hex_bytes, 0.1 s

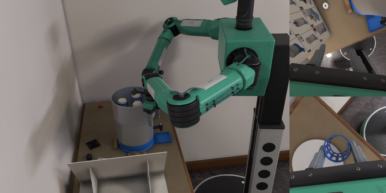R 17 1001 1680, 20 93 31, 84 0 -54, 58. L -9 842 1204, 0 100 0, 49 0 87, 58. Base. Camera 1150, -3 51 86, 100 6 0

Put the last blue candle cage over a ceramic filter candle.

7B28256A377A80094F90C800800800800800800789800800800
